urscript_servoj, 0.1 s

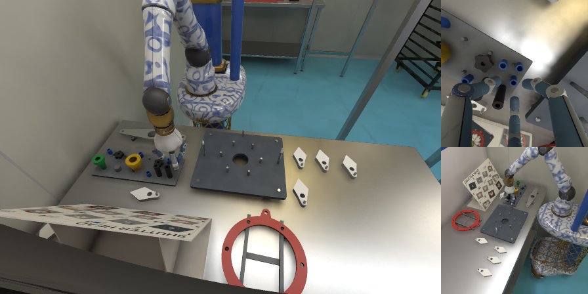R joints 6 30 7 109 -5 41 -85, 502 1 59, 0 1 -100, 1 100 1, 39, tips 0 -34 147, 20 12 147, -20 12 147. Torso joints 558. Base. Camera 924 245 620, -67 -12 -73, -16 99 -1
servoj([0.1055, 0.5312, 0.1295, 1.8983, -0.0903, 0.7137, -1.4878])
rq_move(186)
set_thumb([0.000, -0.034, 0.147])
set_index([0.020, 0.012, 0.147])
set_middle([-0.020, 0.012, 0.147])
set_torso([0.558])
set_base([0.000, 0.000, 0.0000])

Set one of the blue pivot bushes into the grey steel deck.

servoj([0.1074, 0.5307, 0.1298, 1.9002, -0.0895, 0.7107, -1.4892])
rq_move(209)
set_thumb([0.000, -0.021, 0.147])
set_index([0.017, 0.010, 0.147])
set_middle([-0.017, 0.010, 0.147])
set_base([0.000, 0.000, 0.0001])
